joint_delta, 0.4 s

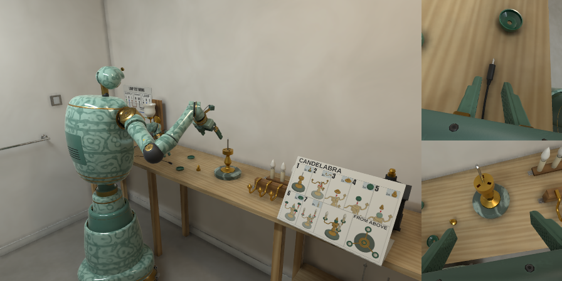R joints -41 58 83 120 119 -103 31, 337 -556 306, 64 1 -77, 1 -100 -1, 110. L joints 63 16 -78 94 91 -71 -5, 418 -90 60, -6 -58 -81, -100 9 0, 31. Torso joints 319. Base. Camera -751 -1437 726, 74 60 -31, 63 -78 -1

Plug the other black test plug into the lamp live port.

L467444489415470532444500 B500500500
